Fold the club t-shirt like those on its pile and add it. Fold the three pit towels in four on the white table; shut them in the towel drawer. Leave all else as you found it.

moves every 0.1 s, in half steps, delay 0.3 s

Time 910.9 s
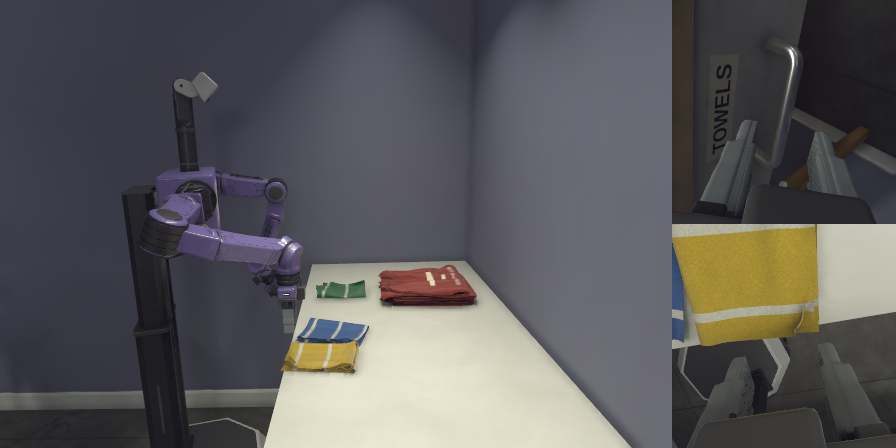C512 R464636539500600500499500400050e402553490 L449680695565576499424565502040e438557690

L520530499
L527538500
L533542498
L533542498498500500497
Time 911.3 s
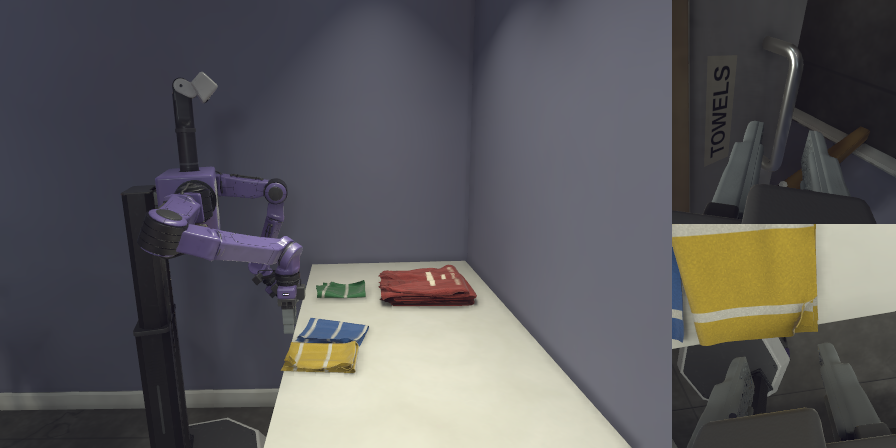C512 R464636539500600500499500400050e402553490 L450681695565576499424565502031e437558690

L529534499
L520526499
L512514499
hold
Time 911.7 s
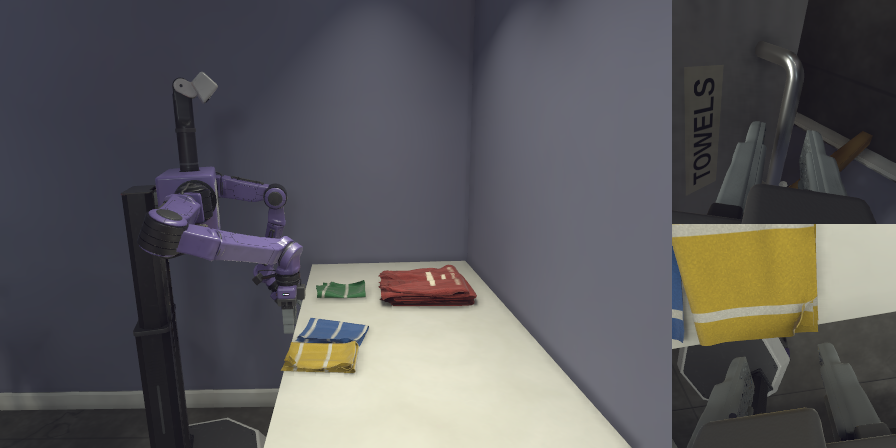C512 R464636539500600500499500400050e402553490 L455687695565576499424565502028e437563691

hold
hold
L500500500500500500486
hold
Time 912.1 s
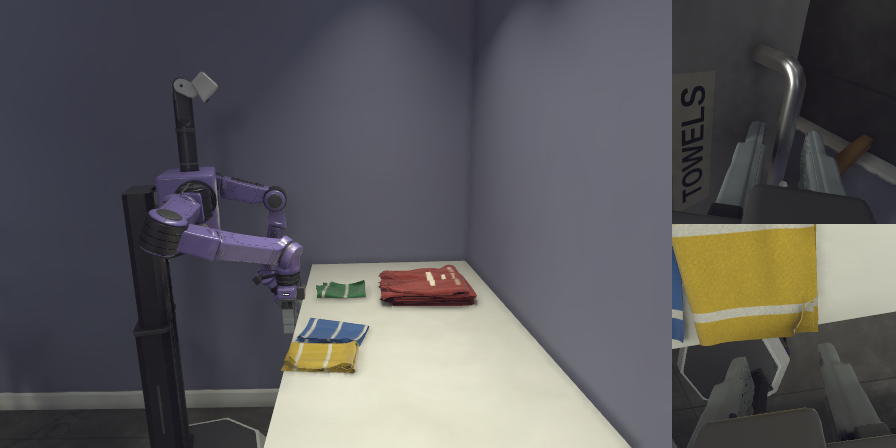C512 R464636539500600500498500400050e402553490 L457691695564576498424564501028e436566691

hold
hold
L500502500500500500486
hold
L498502500
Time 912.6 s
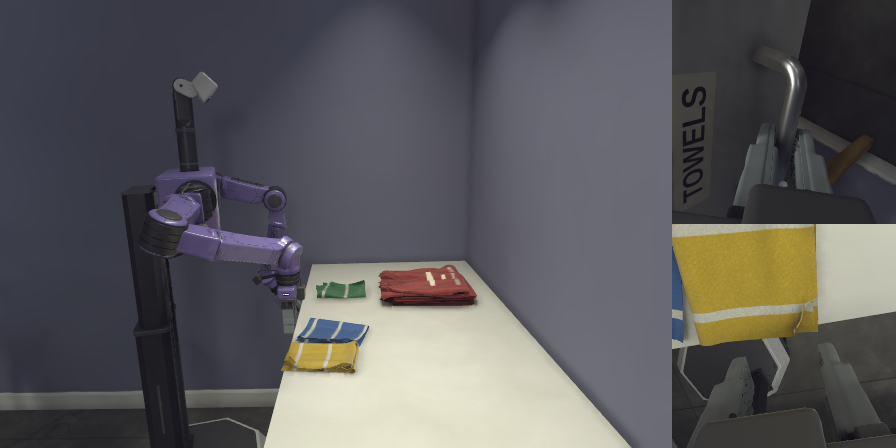C512 R464636539500600500499500400050e402553490 L457691695565576498424565501014e436566691

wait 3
L488502501
L478502501
L461502501
L445502501
L433502502501500506500e497510505
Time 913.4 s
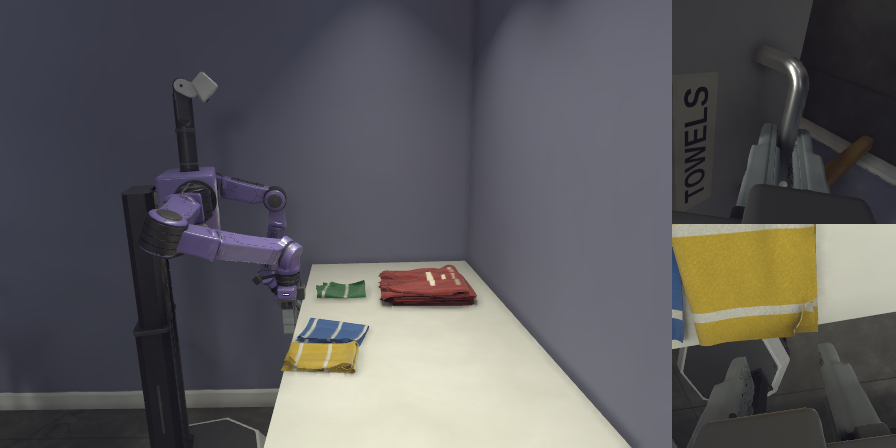C512 R464636539500600500498500400050e402553490 L458690695565576498424565501012e436566691

L429502503
L429504503502500510500
R498498500 L429504503
L429504503502500510500
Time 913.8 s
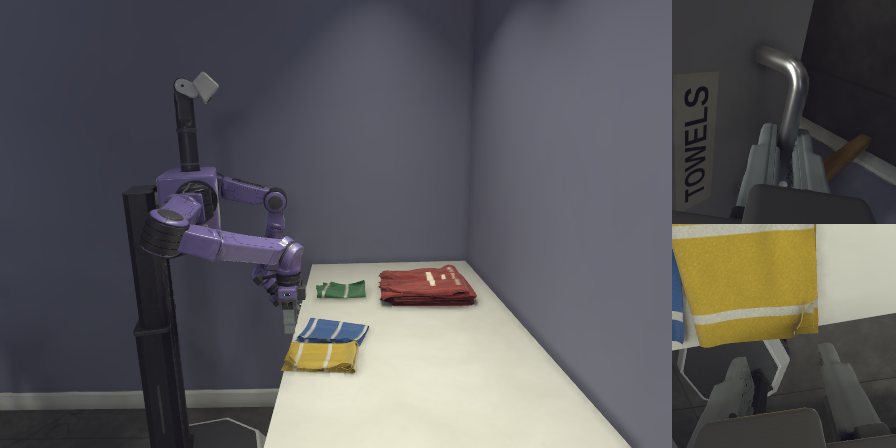C512 R464636539499600500498500400050e402553490 L452690695565576498424565501012e436567691

L429504503500500510500
L429504503501500512500
L429504503
L426504501501500512500
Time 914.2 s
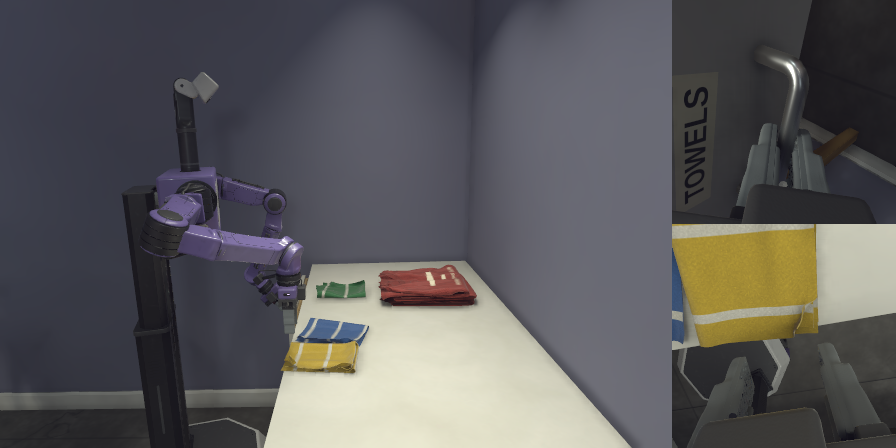C512 R464636539499600500498500400050e402553490 L443690695564577499423564501012e435569691

L428504501
L428504501501500512500
L429504503e495516505
L426504501501500512500
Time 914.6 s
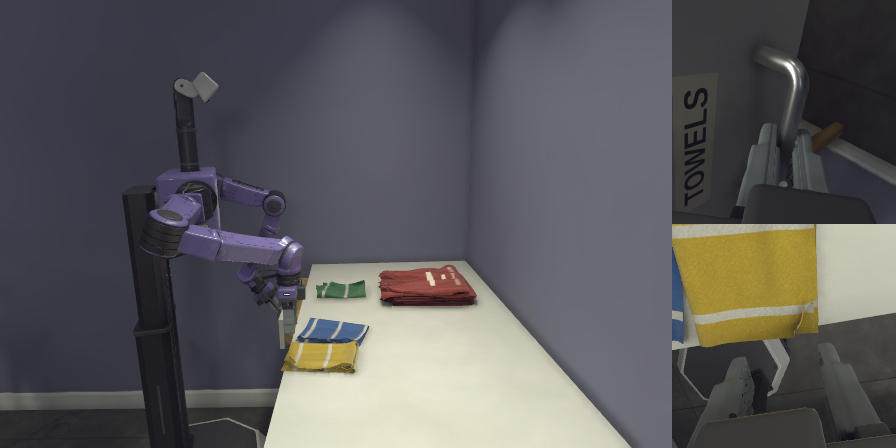C512 R464636539499600500498500400050e402553490 L435690695561579499421561501012e435570691

L431504502
L439504502502500510500
L451504501
L463504501502500508500
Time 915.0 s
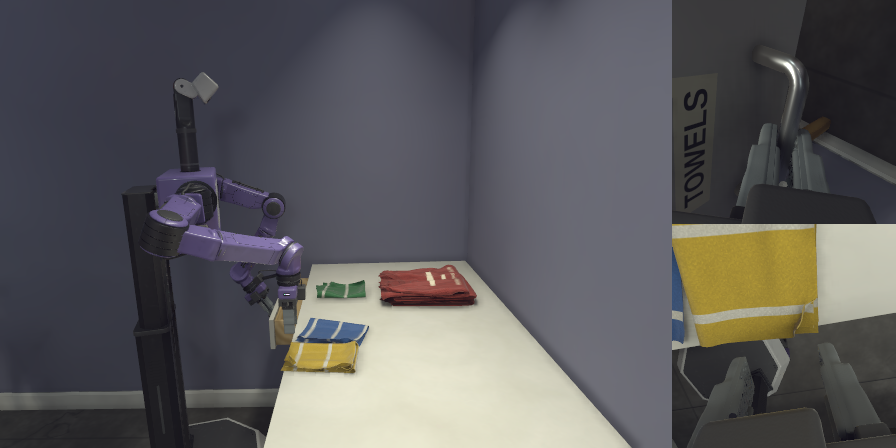C512 R464636539499600500499500400050e402553490 L424690695558581499419558501012e434573691

hold
hold
hold
hold
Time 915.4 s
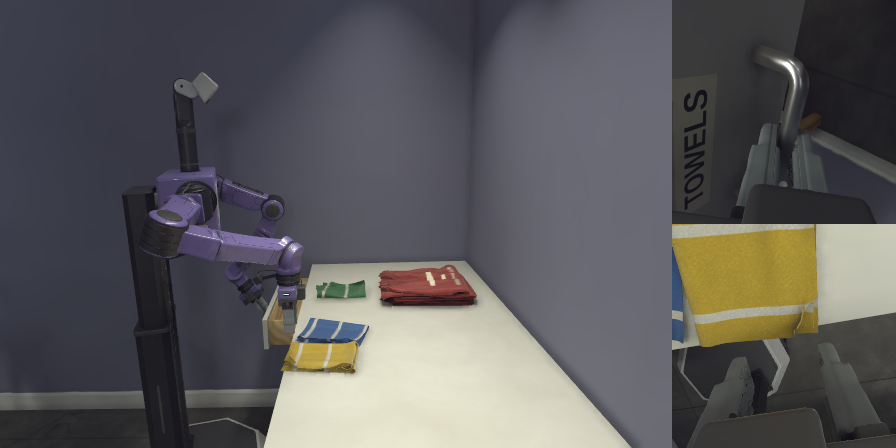C512 R464636539499600500499500400050e402553490 L419690696557582499418557501012e433575691

L471504501500502508500
L457504500500502510500
L445504501501502512500
L441506502501502514500
L440506500501502514500
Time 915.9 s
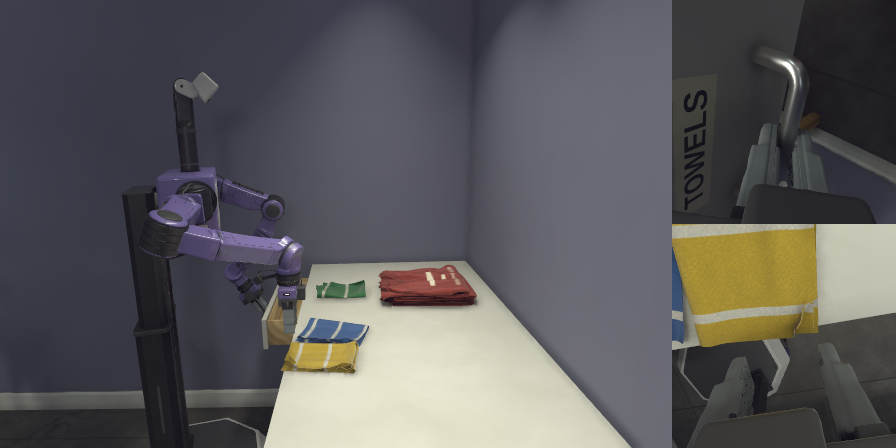C512 R464636539499600500498500400050e402553490 L418690696556583499417556501012e433575691

L440506500501500514500
L440506500501502514500
L440506500501502514500e494512508
L440506500501502514500
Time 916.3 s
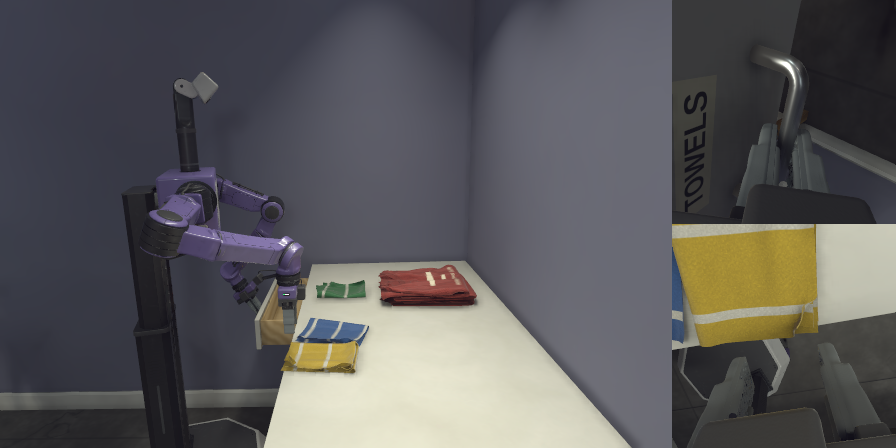C512 R464636539499600500498500400050e402553490 L411690696552585499415552501012e433576690

L443506501501502514500
L455506500
hold
hold
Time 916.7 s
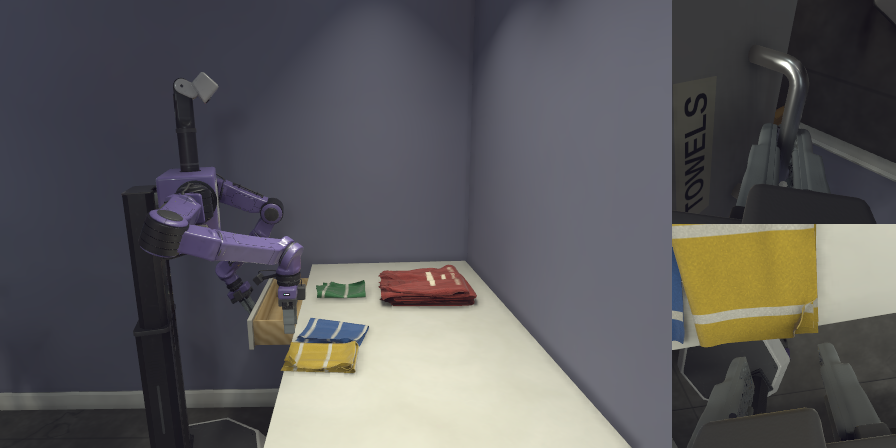C512 R464636539499600500498500400050e402553490 L404690696548588499412548501012e432578691

hold
L484506500
hold
L477506499500502508500
L467506500500502510500
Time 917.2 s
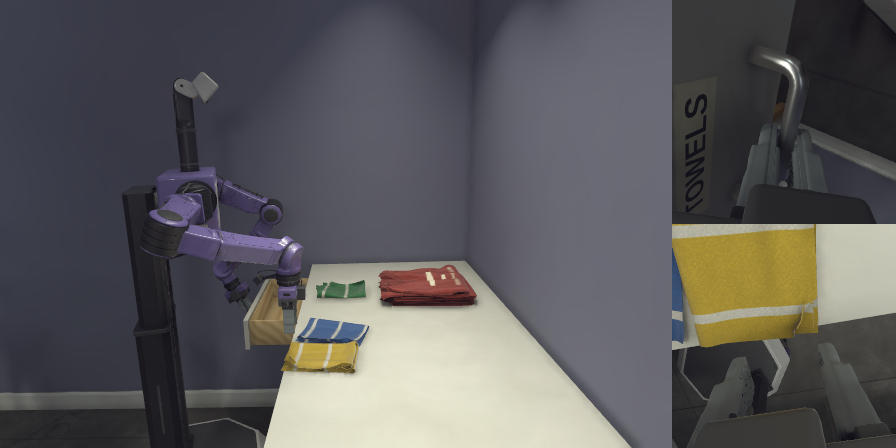C512 R464636539499600500499500400050e402553490 L401690696546589499411546501012e431579691

L457506500501502512500
L451506499501502514500
L447506500501502514500
L447506500501502514500
L455506500501502512500
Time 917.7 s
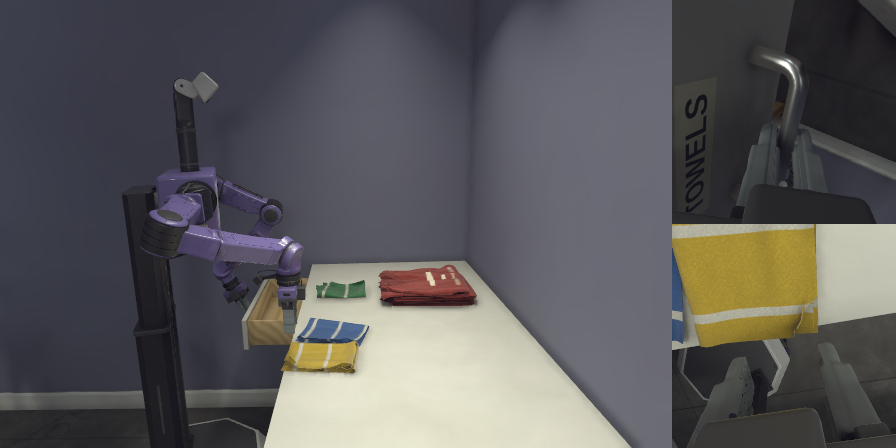C512 R464636539499600500499500400050e402553490 L399690696545589499411545501012e431580691

L467506500
hold
hold
hold
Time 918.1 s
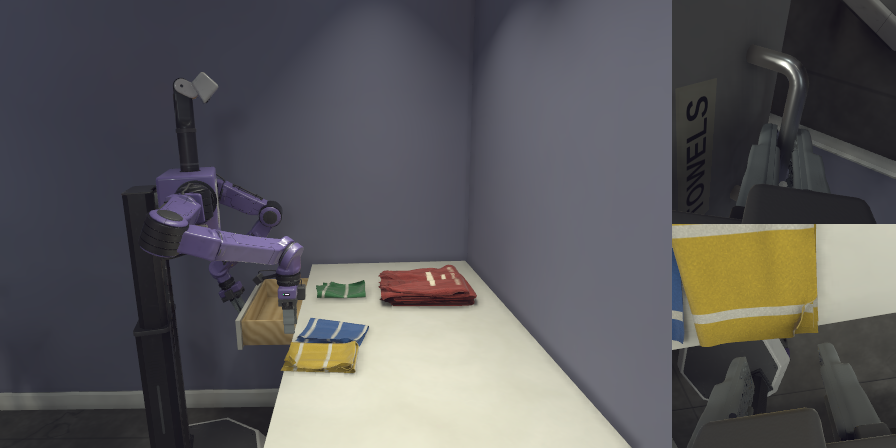C512 R464636539499600500498500400050e402553490 L393690696541591499409541501012e430581691

L471508499500502508500
L459508500501502512500
L449508500501502514500
L449508500501502514500
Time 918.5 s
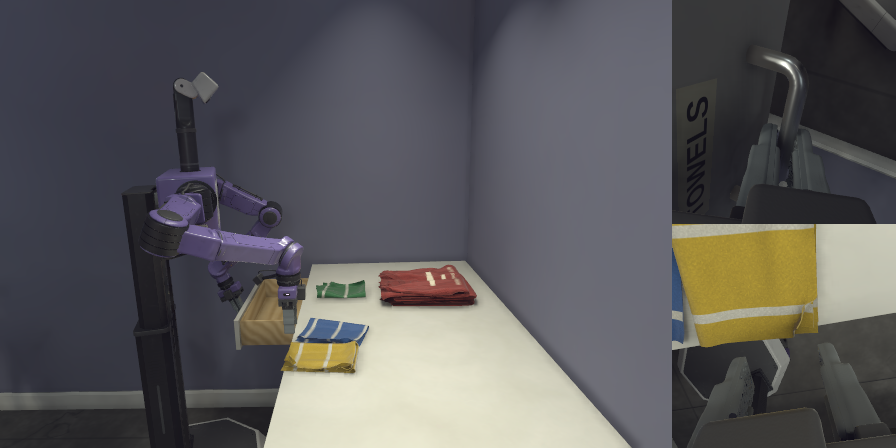C512 R464636539499600500498500400050e402553490 L392690696540592499408540501012e430582691

L459508500501502512500
hold
hold
hold
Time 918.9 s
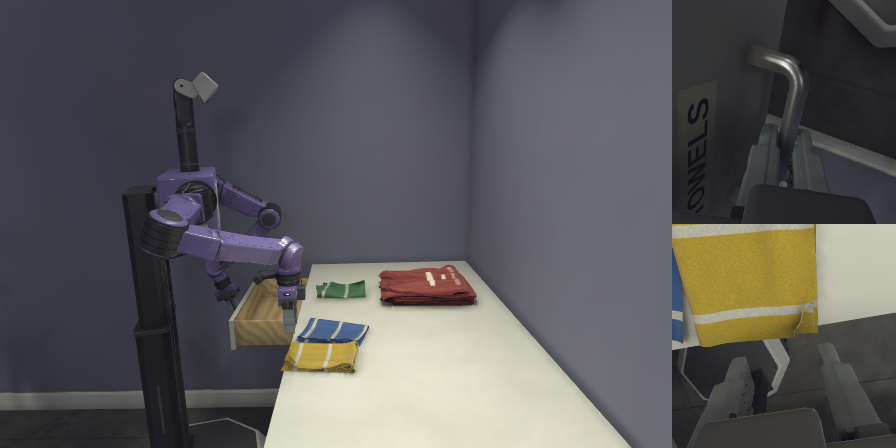C512 R464636539499600500498500400050e402553490 L387690696536593499407536501012e429583691

hold
L485506499501502506510
L485506499501502506508
hold
hold
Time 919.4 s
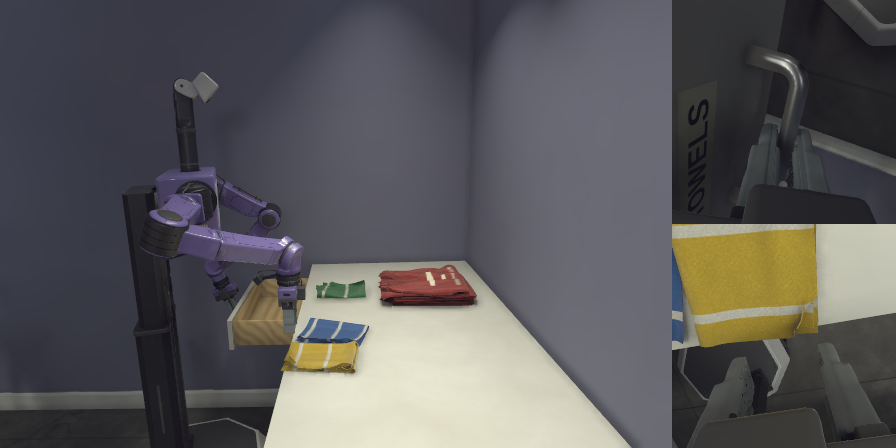C512 R464636539499600500499500400050e402553490 L386691696535594499406535501012e429584691

L494504501500500502506
hold
hold
L498500500
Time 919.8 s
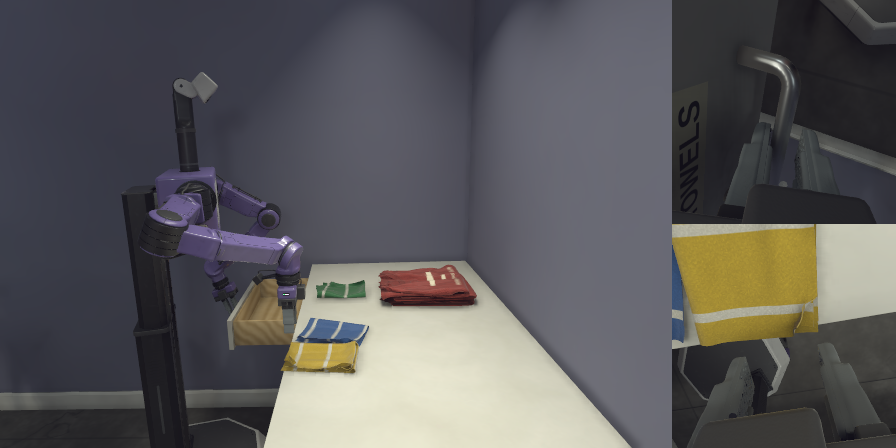C512 R464636539500600500499500400050e402553490 L385691696534594500406534502021e429584691

L494492501499500506500
L487478499500500510500
L484458500500502518500e522454505
L484438500502502524500e533426502
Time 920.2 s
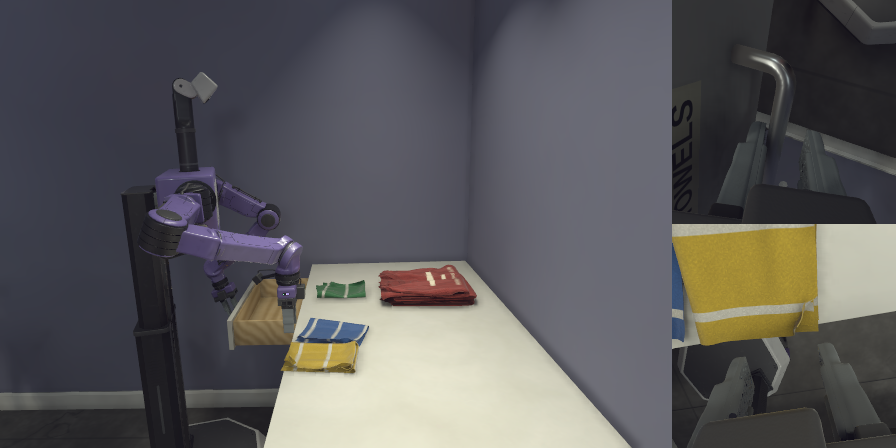C512 R464636539500600500499500400050e402553490 L384691696533594500406533502028e429584691

L491422498501502531500e539398499
L501414498501500531500e538380495
L510414500501498531504
L515416501501496531500
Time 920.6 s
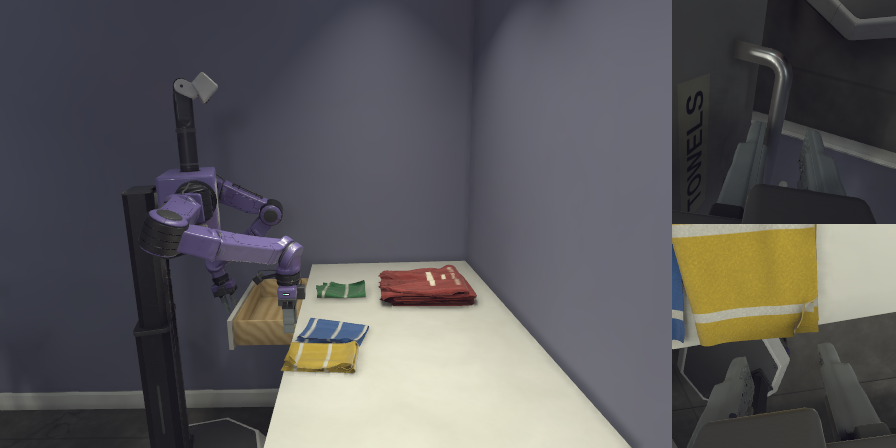C512 R464636539500600500498500400050e402553490 L382686696525597500403525502027e432578692

L521424501500488525509
L529438499498476517500
L541450499498466509506
L555458497499460504500
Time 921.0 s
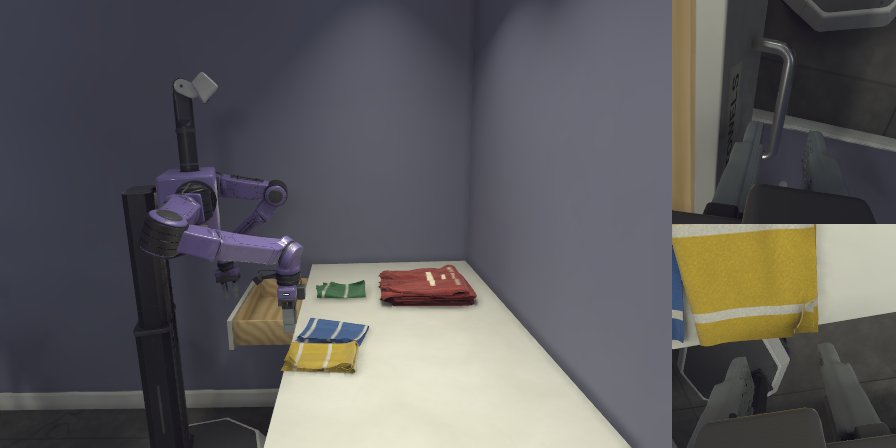C512 R464636539500600500499500400050e402553490 L383672696507600501400507502031e438557691

L567462496501458504506
L577466496501458504500
L573470497500462502500
L561478498500470502500
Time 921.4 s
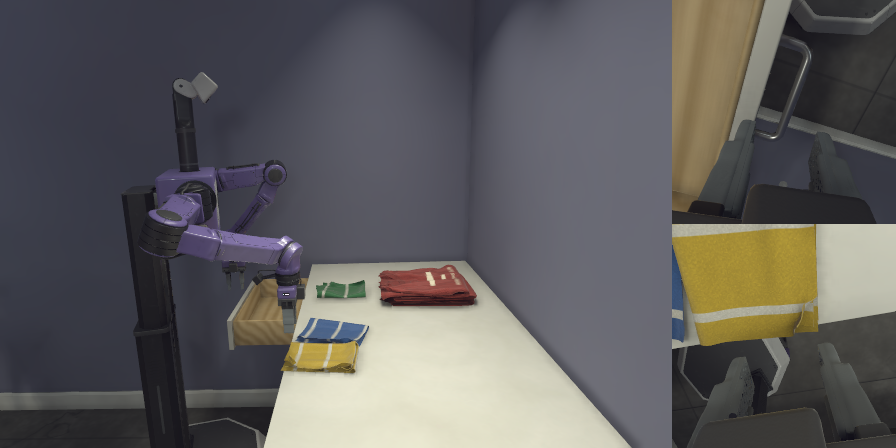C512 R464636539500600500499500400050e402553490 L389662696500600500401500485042e437538694

L541486499499482502500
L520494499498490500500
hold
hold
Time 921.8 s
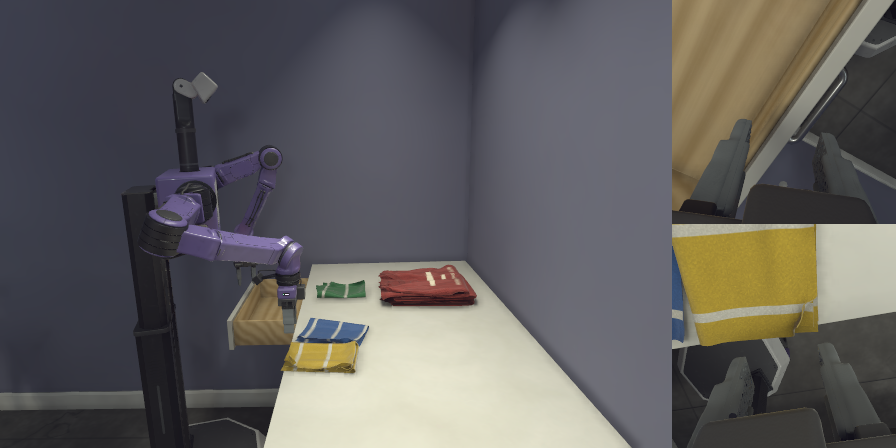C512 R464636539500600500499500400050e402553490 L401657695498600501407498464048e432524696

hold
L506496499500494500503
L514492499502484500504
L524488496502474500500
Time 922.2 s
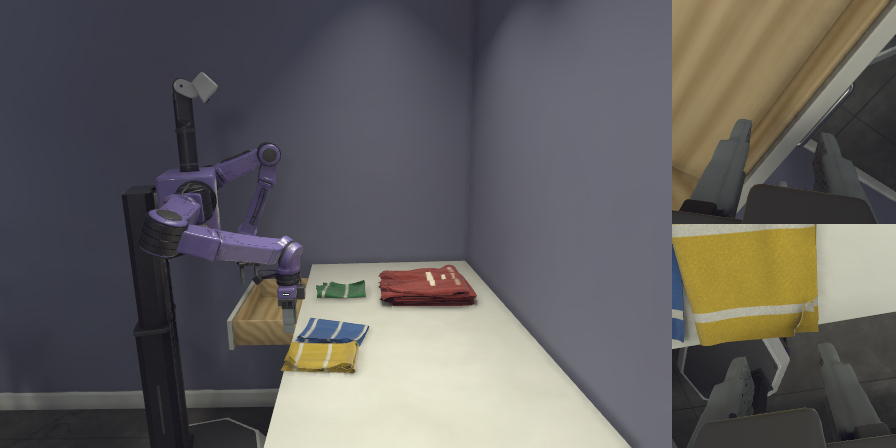C512 R464636539500600500499500400050e402553490 L403656695498600500409498460048e431521697

L530486495502464500500
L532484495500460500500
L534482496500458500503
L534482496500458500500
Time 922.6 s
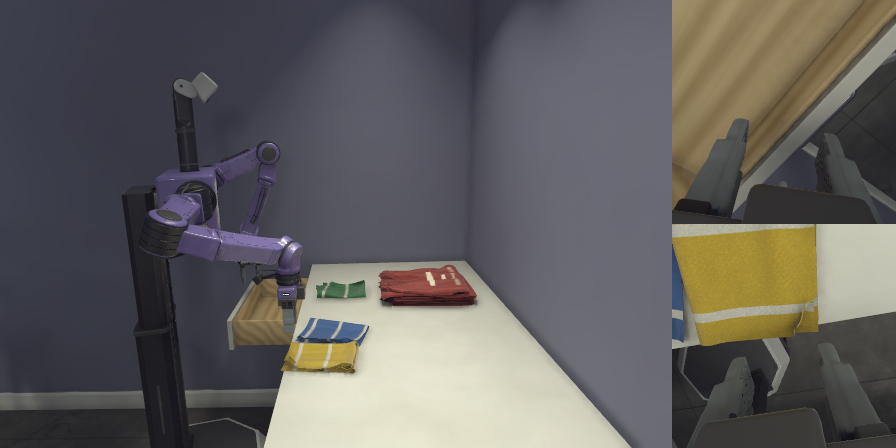C512 R464636539500600500498500400050e402553490 L405655695498600500412498453052e431519697

L534482496500456500500
L536482496502456500500
L535482494502456500503
L535482494502458500500
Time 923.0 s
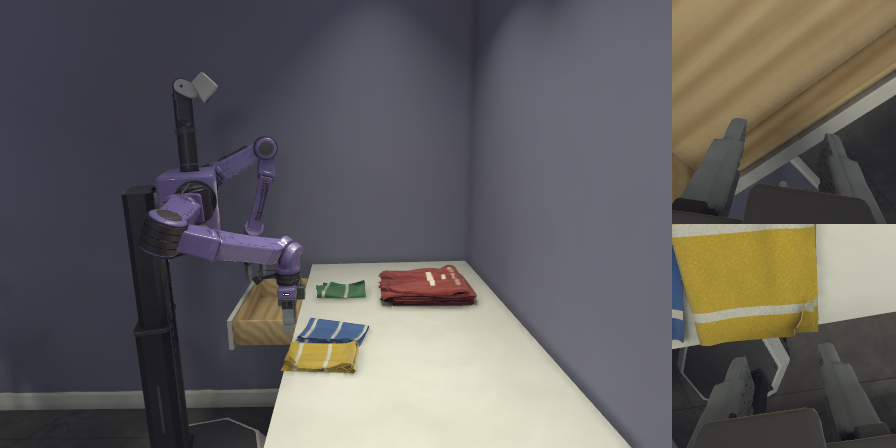C512 R464636539500600500498500400050e402553490 L411652694498600500425498434055e428515698

L534482494500458500500
L534480496500458500500
L534482496500458500500
L528484495500466500500
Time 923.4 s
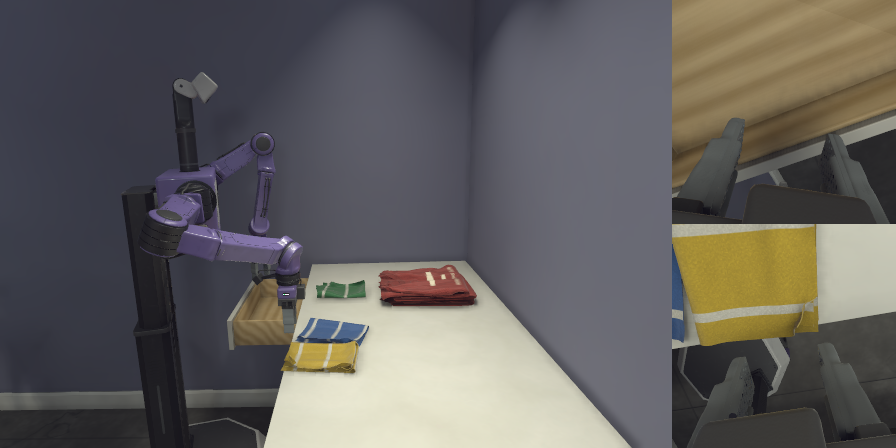C512 R464636539500600500499500400050e402553490 L417649693498600501444499417058e426511696

L519490495500474500500
L512494497
hold
L502498501500498500500
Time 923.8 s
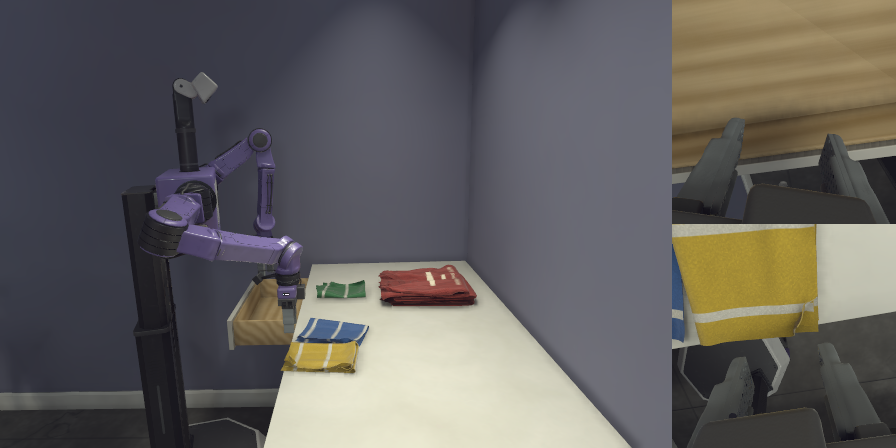C512 R464636539500600500499500400050e402553490 L422646692498600500465499406058e424507694

hold
hold
L500500500
L510496498500498500500
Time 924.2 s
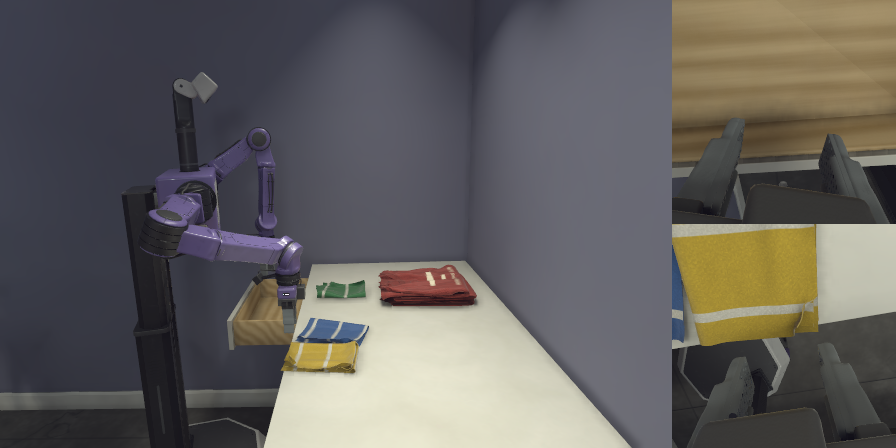C512 R464636539500600500499500400050e402553490 L424645692498600500472499404058e424506693

L529490491500496500500
L557482482500494500497
L584474474501490498500
L603472467501488498497
L612474463500486498500
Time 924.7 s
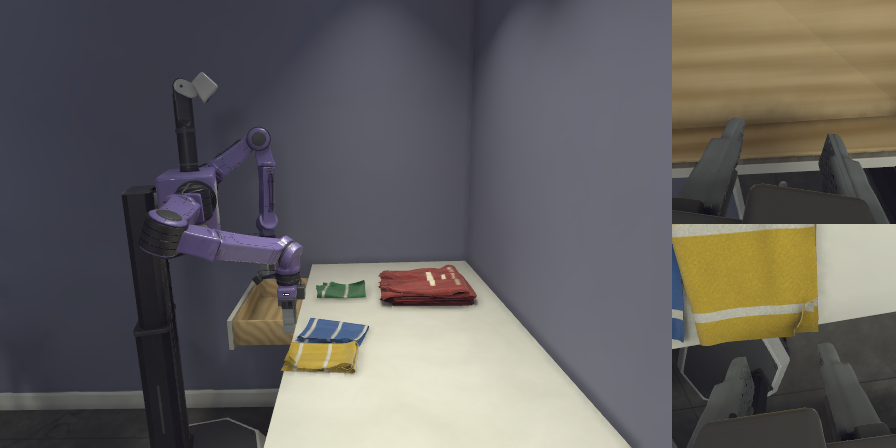C512 R464636539500600500499500400050e402553490 L425645692498600500473499404058e423506692

L595482467500488498500
L561490479e503506479
Le503502512
Le502498533
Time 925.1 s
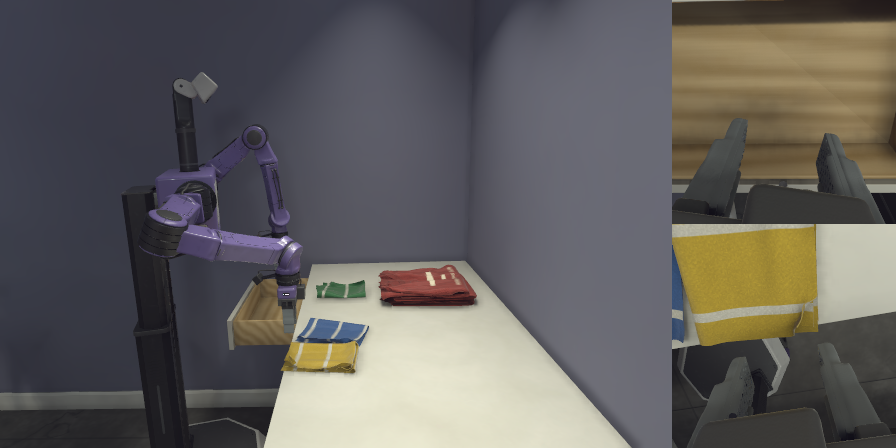C512 R464636539500600500498500400050e402553490 L441640687498600501479500402054e423504680

Le499498539
Le499498539
Le499500539
Le499500539
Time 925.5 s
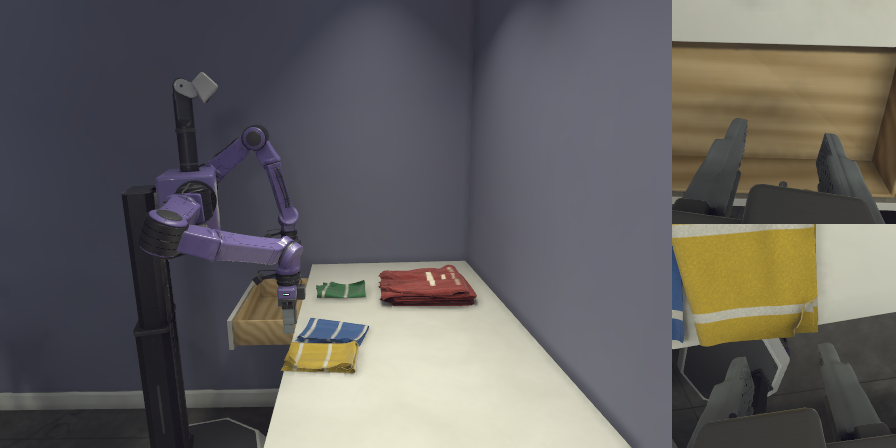C512 R464636539500600500498500400050e402553490 L448639684499600500482500402054e423504678

L513500495500498500497e502504534
L549496482500494500500e509512519
L583496470500490498500e516522498
L608498460501488498500e525534484
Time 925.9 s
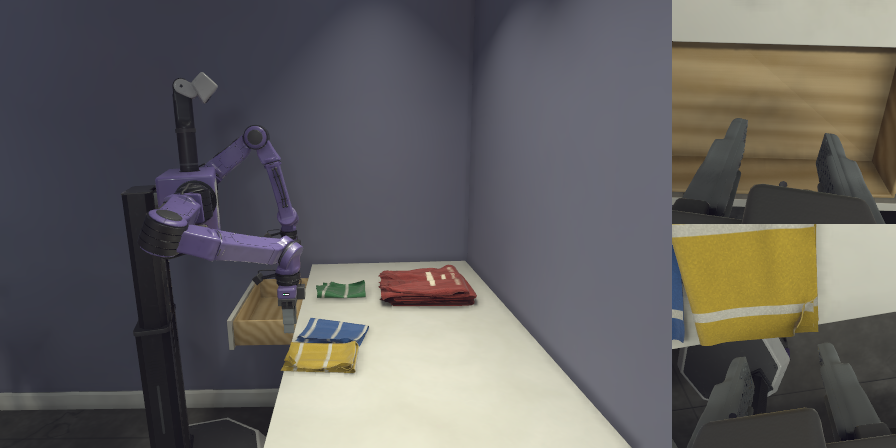C512 R464636539500600500499500400050e402553490 L448639684499600500482500402054e423504685

L615504454501488498500e531544474
L614512452502490500500
L612520453502490500497
L608530452502490500500
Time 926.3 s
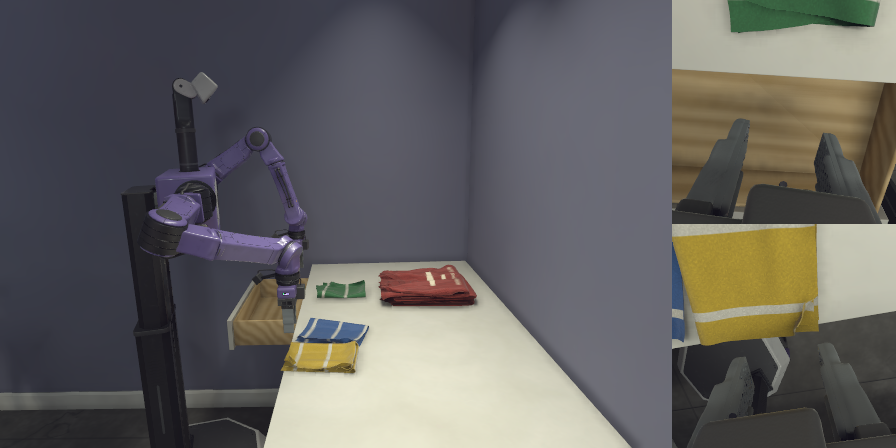C512 R464636539500600500499500400050e402553490 L459639681500600500486500401051e425507686

L605538450503490497500e539590474
L603546449503492497500e538602485
L596546453501492498500e532606495
L576540465501494498500e525596500
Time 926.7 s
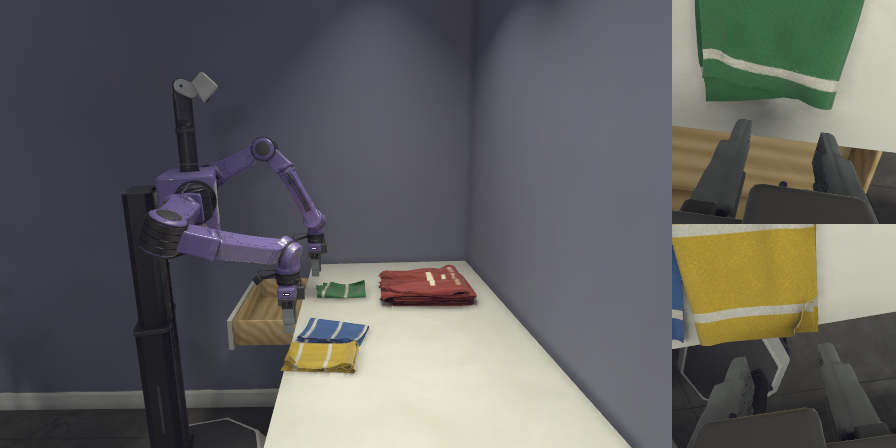C512 R464636539500600500499500400050e402553490 L478642673499600502492502400048e431518681

L552528477
L526516490501498498500
hold
L501502498
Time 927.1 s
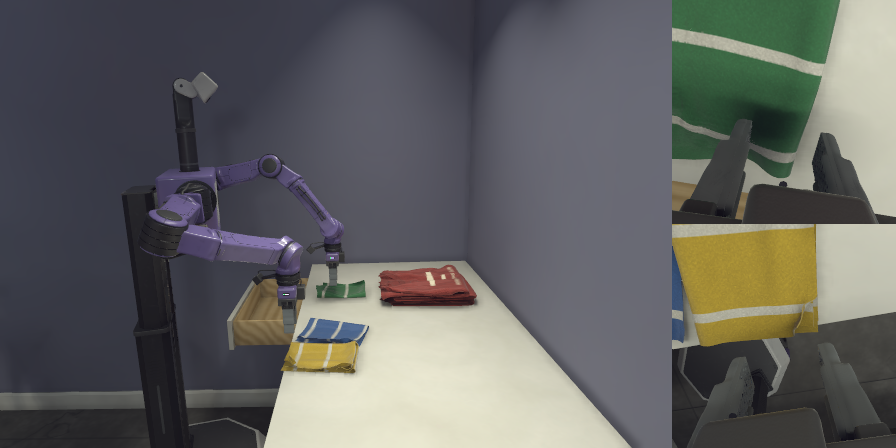C512 R464636539500600500498500400050e402553490 L493648665499600503497503400048e437535679

hold
hold
L507532504
L510562506498500500500
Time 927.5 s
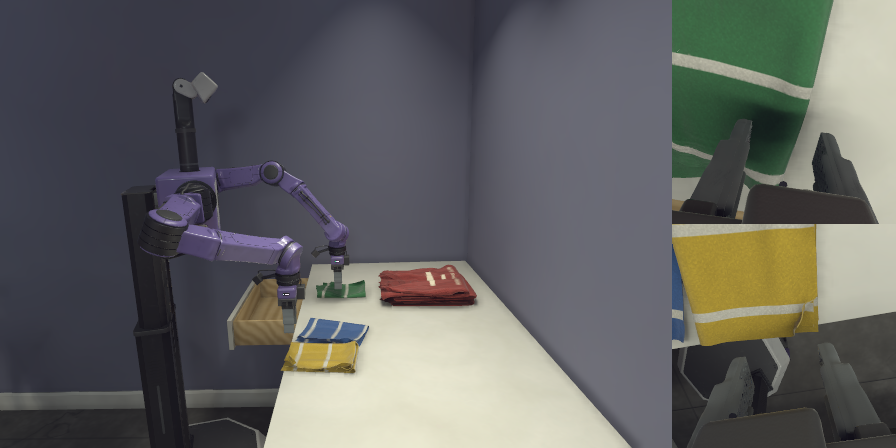C512 R464636539500600500499500400050e402553490 L497651663500600504498504400048e438539679

L507566504
L505546503
L502526501
L500516502
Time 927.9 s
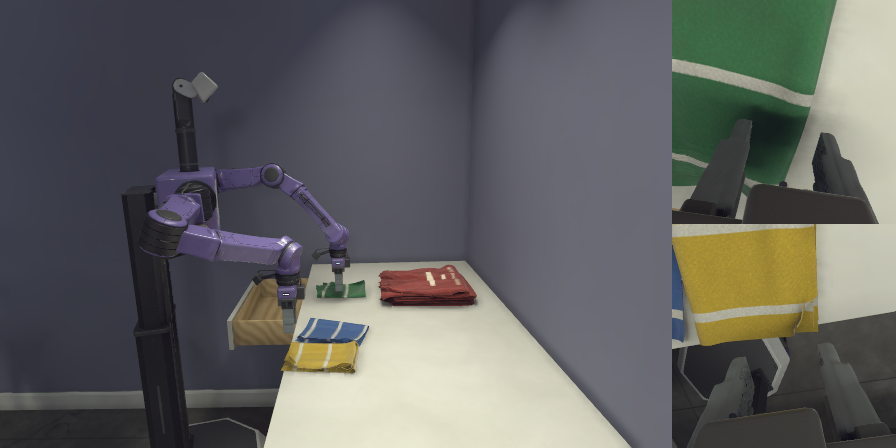C512 R464636539500600500499500400050e402553490 L498655664500600504498504400048e438544679

L500514500
L500512500
L500510500
L500506500
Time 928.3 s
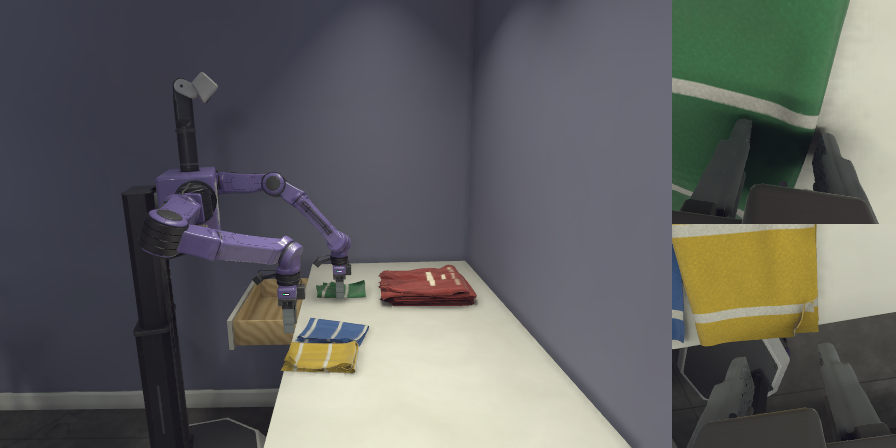C512 R464636539500600500499500400050e402553490 L499661664500600503498503400048e438551679

hold
hold
L499502504500500500493
L500502508500500500486
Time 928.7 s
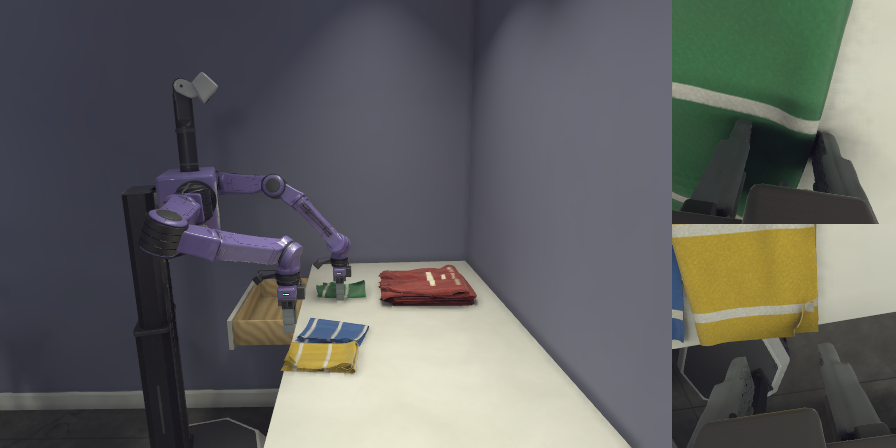C512 R464636539500600500499500400050e402553490 L499663664500600503498503400048e438552679

L500502510
L501502512500500500479
L501502512
L499502513500500500473
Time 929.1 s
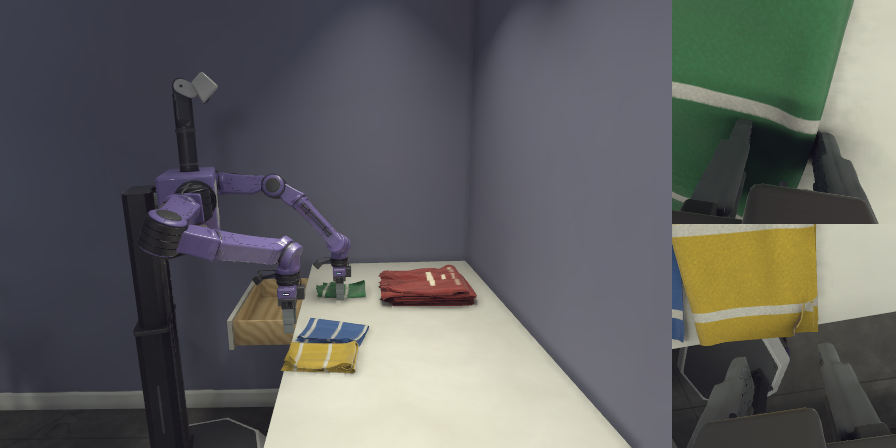C512 R464636539500600500499500400050e402553490 L499663664500600503498503400048e438552679

L498504511
L498504511500500500490
L499504513500500500490
L499504513500500500493
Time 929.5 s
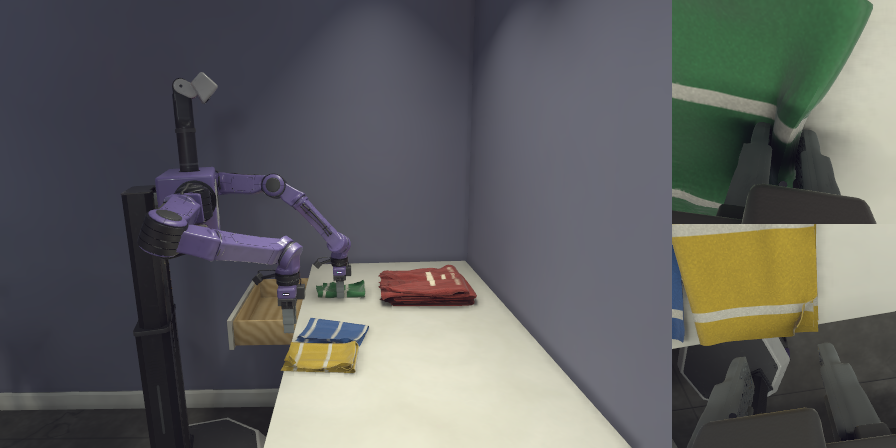C512 R464636539500600500499500400050e402553490 L499663666500600504498504400022e438552679

L499504513
L499504513
hold
hold
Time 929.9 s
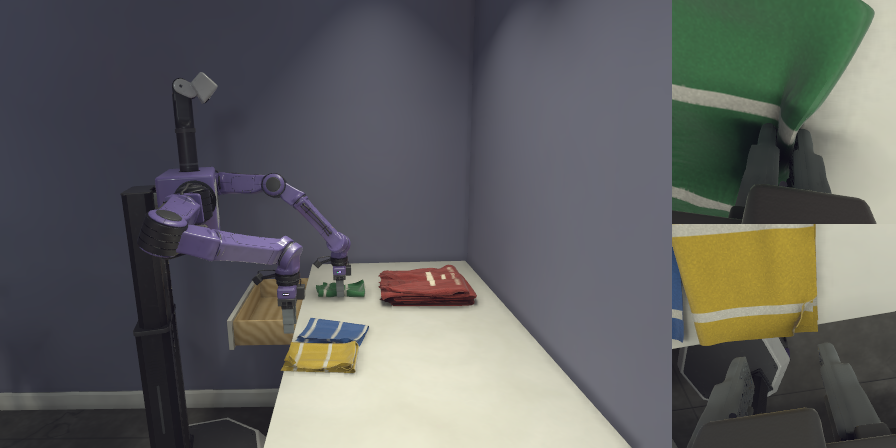C512 R464636539500600500498500400050e402553490 L499663668500600504498504400013e438551680

L499504502499500502504
L499504502499500502490
L499504504
L499504504500500500500
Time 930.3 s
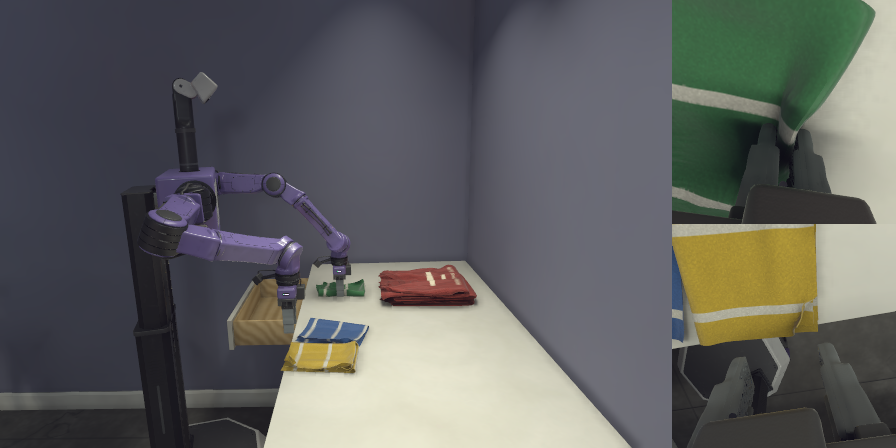C512 R464636539500600500499500400050e402553490 L499663669500600504498504400013e439551681

hold
hold
hold
L499490504506500501500
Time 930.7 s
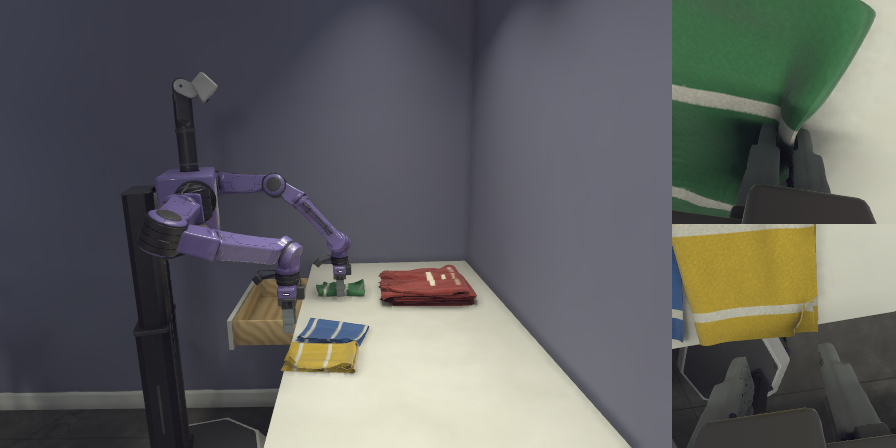C512 R464636539500600500499500400050e402553490 L499663669500600503498503400012e438552682

L498474509515500501500
L495452514523500501500e499456480
L494434518527500500500e497442486
L489424521527500500500e497436495
L488422528527500500500e493436504
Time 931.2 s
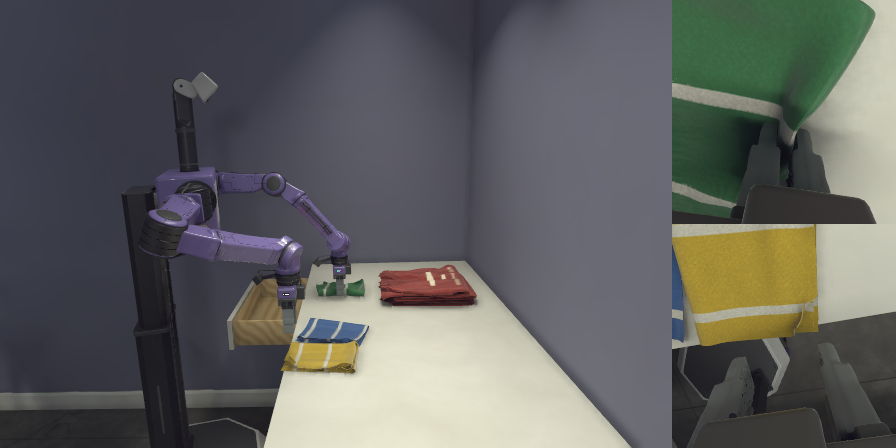C512 R464636539500600500499500400050e402553490 L499662670500600505498505400012e438550680

L487424532525500500500e490438517
L484426537523500501500e489440515
L483428539520500499500
L477432542520500499500
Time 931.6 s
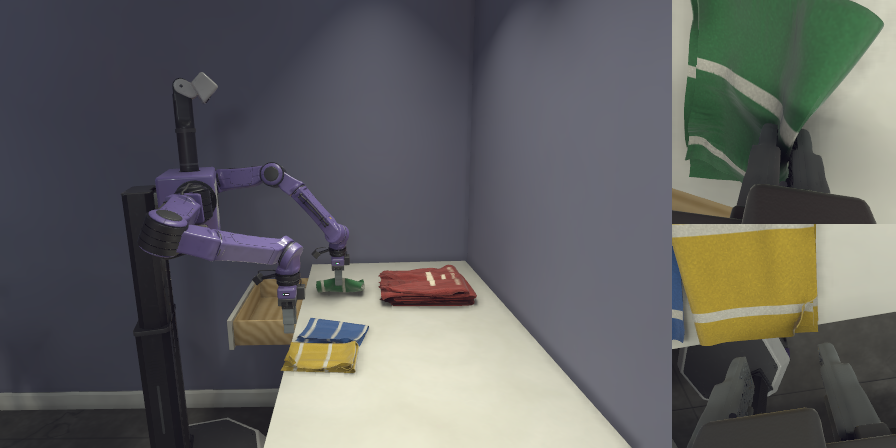C512 R464636539500600500499500400050e402553490 L498650673500598521498521402012e438539679

L470438546520500499500e481438498
L463446550521500501500e480444511
L454456550517498502500e478446520
L446464550513500501500
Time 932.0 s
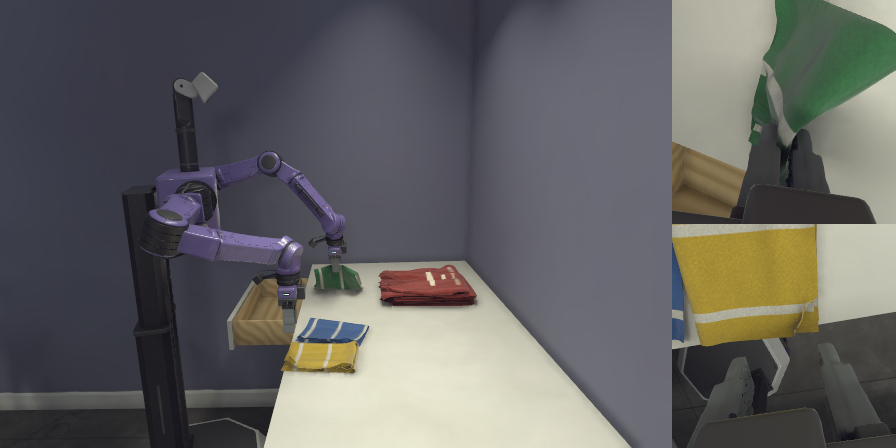C512 R464636539500600500499500400050e402553490 L495638679501594533498533406011e436529680

L439474545510500500500
L436480542508500500500
L444488534506500501500
L458492524504498501500
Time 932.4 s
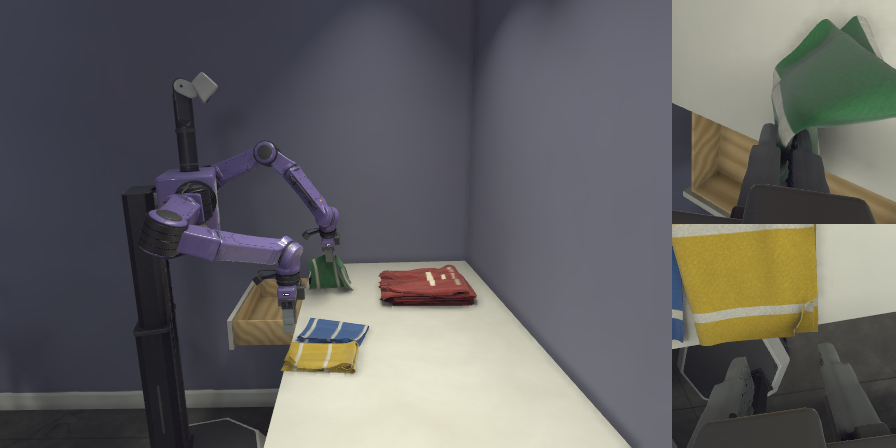C512 R464636539500600500499500400050e402553490 L489630686501591542498542409011e432519682

L477496514
L489500507
hold
L498500500
